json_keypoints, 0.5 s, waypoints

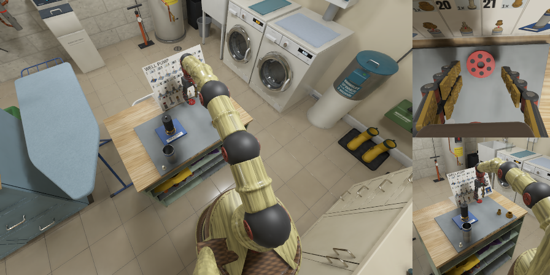R 861 128 867, 0 0 -100, 42 -91 0, 65. Camera 50 181 1732, 48 -9 -87, -19 -98 0
{"arm": {"points": [861.4, 128.1, 987.1, 843.2, 166.9, 867.1, 878.5, 89.4, 867.0]}}

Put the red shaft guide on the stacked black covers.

{"arm": {"points": [863.6, 130.7, 953.4, 847.1, 169.0, 833.1, 882.5, 91.5, 833.8]}}
